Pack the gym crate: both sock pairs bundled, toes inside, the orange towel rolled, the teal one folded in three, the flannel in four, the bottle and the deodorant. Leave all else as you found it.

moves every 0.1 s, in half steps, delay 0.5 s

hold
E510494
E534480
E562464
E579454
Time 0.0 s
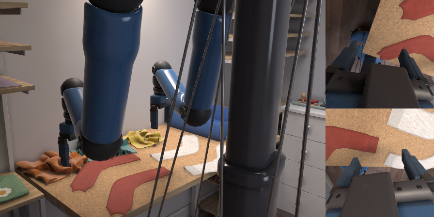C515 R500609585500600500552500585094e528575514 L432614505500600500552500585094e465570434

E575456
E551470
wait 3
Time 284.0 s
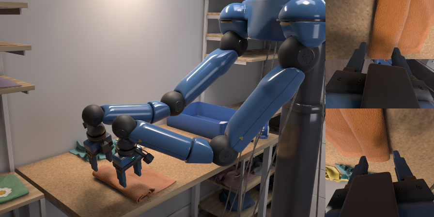C515 R444638547504594534432528433058e511581567 L474638517505594534568472568059e549601497

hold
R500506500 L502508500
R502514502500500500497 L502516502500500500496
R503524505 L503524505
R505530505498498500500 L505528505500500500493
R505532505 L504532503
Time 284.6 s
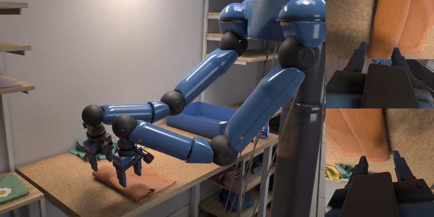C515 R444638547505594534432528433058e511581566 L474638517504594534568472568059e549601497

R502532502500500500496 L502534502
R500532500500500500500 L502534502
R500530500 L502532500
R502526500 L500524498
R500518500 L500518500
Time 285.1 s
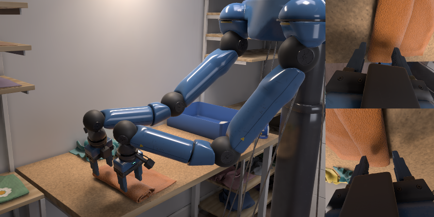C515 R445644548505594534432528432055e512582567 L475643518505594534568472568056e551602498

R500510500
hold
L500504500
L500504500
hold
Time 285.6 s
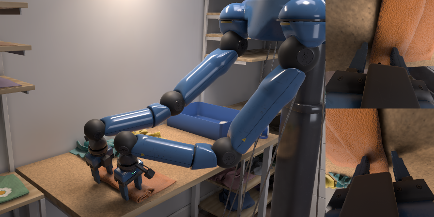C515 R445652548505594534432528432051e511581567 L475652518505594534568472568052e552603498

hold
R502500500500500500496 L502502502498500500495
R504500503500500500491 L504502503498500500490
R505500505 L504502503
R505502505502500498487 L506502503500500500486
R504502503 L505502505
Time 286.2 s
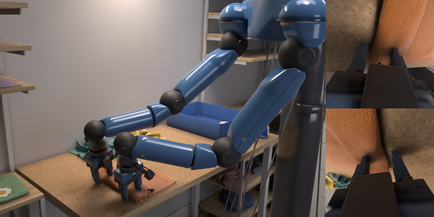C515 R445652548505594534432528432051e510580566 L475652518505594535568472568052e552603498

R502502502500500500491 L503502505500500498492
R503502505500500498500 L503502505
R503502505500500498494 L503500505500500498494
R503500505502502498500 L505500505502500498500
R503500505502502498490 L505500505502500498490
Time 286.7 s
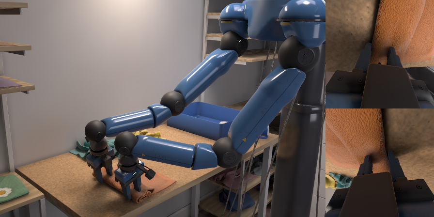C515 R446652549505594535433529432038e511581567 L476652519505594534568472568038e552603498

R505500505502500498500 L504500503502500498500
R505502507502500498500 L503500505503500496497
R503504505502500498500 L503500505
hold
hold
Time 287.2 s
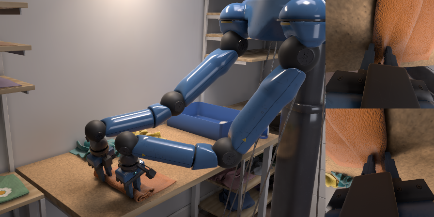C515 R446651550507593536433531433019e511581567 L477652520506593535567470567018e552603498

R501502504500500498492 L502502502500500500492
R501502504500500498492 L502502502500500500492
R502504502500500500492 L500504500500500500495
R500504502500500500493 L500504500500500500495
R500506502500500500494 L500504502500500500495
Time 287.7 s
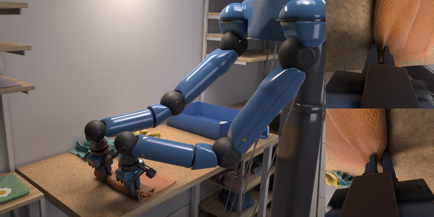C515 R447651550507593537433532433017e511581567 L477651520508593536567468567015e552603498

R500506502500500500494
R502506502500500500494
R501506504500500500494 L498506500
R499506504500500498494
hold
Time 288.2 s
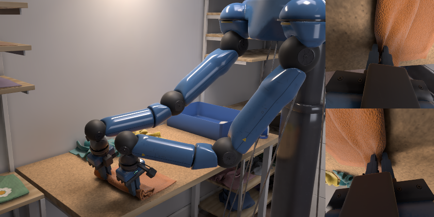C515 R447651550508593537433532433012e511581567 L477651520508593536567468567010e552603498

hold
hold
hold
R502502502497500506500 L500498502495500505500
R505494505492502511500 L503490505490500511500
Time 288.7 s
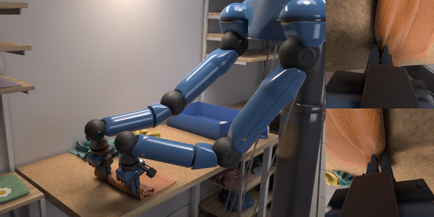C515 R447651550508593537433532433011e511581567 L477651520508593536567468567009e552603498

R509488509485502516500 L507484507485498516500
R510486514481500519500 L509480509483498520500
R512484514478500523500 L510482512479500521500
R514484514478500523500 L512484512478500523500
R512488512478500523500 L512486512478500523500
R512490514478500523500 L512488512478500523500
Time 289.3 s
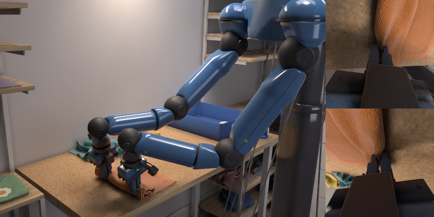C515 R448649551503594533431526432010e515586569 L478650521503595532568475568009e554605499

R512492514476500523500 L512492512476500523500
R514496514476500523500 L514496514476500523500
R514498514478500523500 L514500514479500521500
R514500514478500523500 L514500514479500521500
R514502514479500521500 L516500515478500523500
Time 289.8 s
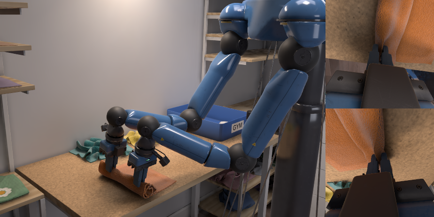C515 R451646554483598513429497430010e530602580 L481645524483598513570503571009e565610503

R516502517477500521500 L516502515478500523500
R516504517476500523500 L516502515478500523500
R516506515478500523500 L516504517476500523500
R516510515478500523500 L514510516476500523500
R514514514479500521500 L514514514479500521500
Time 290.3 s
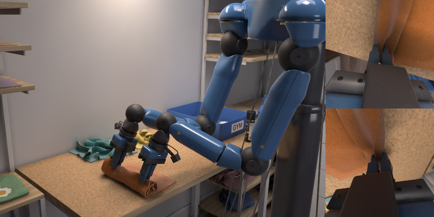C515 R455645558463593493433468433009e546611590 L485644528463593493567532567009e577613505

R510516512483500518500 L513512510483500518500
R507514509488500512500 L509510507488500512500
R503510505493500507500
L500502500498500502500
L500502500
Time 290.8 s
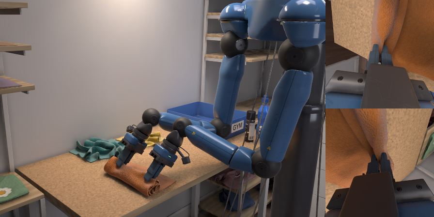C515 R459646562445579475442442443009e564616599 L489646532445579474557559557008e587615505

L500502500
hold
R500504500500500498509 L500500500500500500510
hold
R500504500502500498510 L500500502500500500509
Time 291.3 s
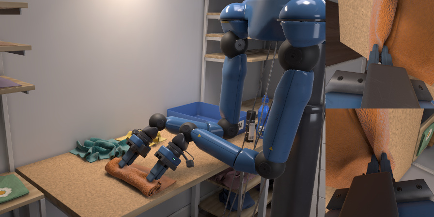C515 R461647564438572468448433448009e573617602 L490648534439573469552567553008e590616505

R500502502502500498506 L502498502
R500500502502500500507 L502498502500500500512
R500500502500498500500 L502498500
R500500500 L502498502
hold
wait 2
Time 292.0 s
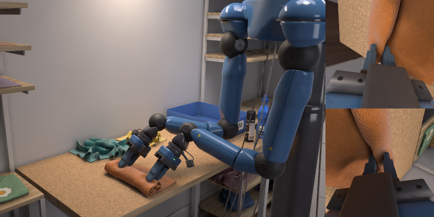C515 R461648564439573469447433448020e573617602 L491647534439573469552567553018e590616505

hold
hold
R509490507502500498500 L507492507500500498500
R516480517505500495504 L514482514503500494504
R519474519509500491500 L518474517507500491500
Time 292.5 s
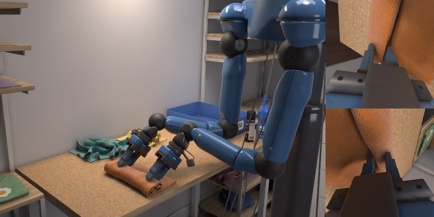C515 R461648564439573468447433447027e573617602 L491647534439573469553567553026e590616505

R516470517512500488509 L516472515512498488509
R507470505517500482500 L507472507519498483500
R498474498524500477504 L496474497524500477504
R491480491526500476500 L489480490524500475500
R486484486526500474504 L488484488524500475504
R484490485524500475500 L486490486524500475500
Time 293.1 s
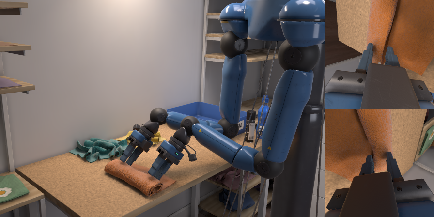C515 R464643567443577472444439444036e573617602 L494643537443577471556562555035e589616506

R482494483524500475503 L483496481524500475503
R477498476524500475500 L477498476524500475500
R472498471524500477504 L472498471524500477504
R467498467522500477500 L467498467522500477500
R465496464521500479500 L465498464521500479500
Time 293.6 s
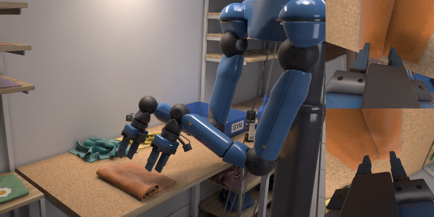C515 R462637566461592491434465434044e557615596 L492637536461591490566535566043e582614507

R470496469519500483500 L468498469519500483500
R479498477512500488500 L477498476512500488500
R488498486505500493500 L488498486505500493500
R496498497502500498500
hold
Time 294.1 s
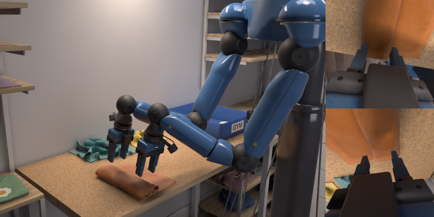C515 R455637558483598512429496429051e536606585 L485637528483598511571505571050e569611505

hold
hold
hold
R499506494505500497500 L496506501505500497500
R498514490509500495500 L490514502509498493500
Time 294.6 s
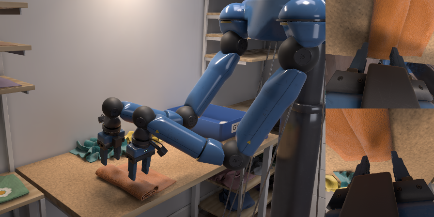C515 R451637554491597520430508429051e525598577 L481637524491598519571493570050e560607503

R496522483511500492500 L486522502515498492500
R497530481516500488500 L484528502518500489500
R498532486518500489500 L488532502518500489500
R501534494516498490500 L493532503516498490500
R502536498507498493500 L498536502509498493500
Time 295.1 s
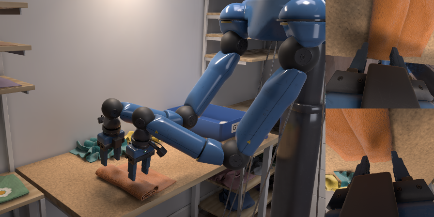C515 R451637553492597522430511430051e525598577 L480638524492597521570490570050e560607503

R502536500 L502536500
R500528502 L502530500
R500522500 L500522500
L500512500
hold
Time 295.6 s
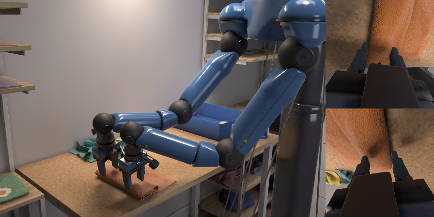C515 R450646550501593536432527432051e519591570 L477646525501593535568473569050e555605500

R500502500
hold
R502502500500500500497 L500500500500500500497
L502500502
R504502503502500500492 L504502503502502500492
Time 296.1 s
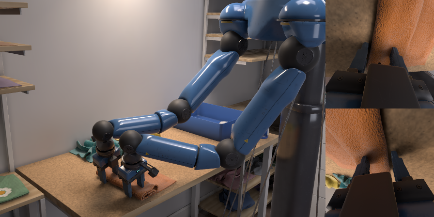C515 R450652550502593536432527432051e518589569 L477652525502593536568472568050e555605500

L504502503
R506502503500502500487 L502500502500500498493
R504502503500502498500 L502500502500500498500
R503504505502500498490 L504502503502500498490
R503502505502500498490 L503502505502500498490
R504500503500500500492 L503500505500500498490
R505500505500500498500 L505500505500500498490
